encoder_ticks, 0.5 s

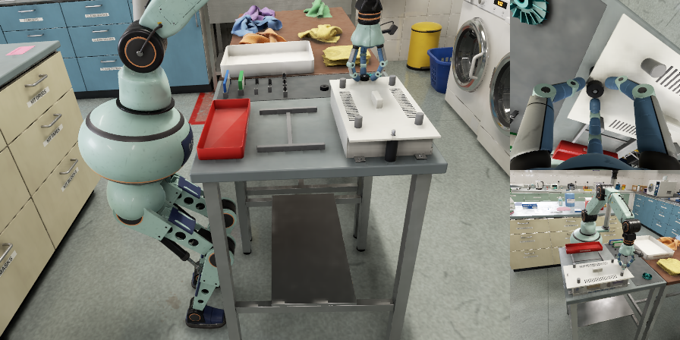R joints -4 36 71 -1 63 100, 581 44 76, 0 0 -100, -9 -100 0, 35, tips 0 -25 147, 23 13 147, -22 13 147. Torso joints 202. Base. Camera 276 -1119 513, -3 84 -54, 100 -1 -7
1999,2456,2856,2037,2764,3181,35,0,-25,147,23,13,147,-22,13,147,202,0,0,2048

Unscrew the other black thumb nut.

1998,2454,2860,2035,2761,3928,23,0,-20,147,18,10,147,-17,10,147,202,0,0,2048
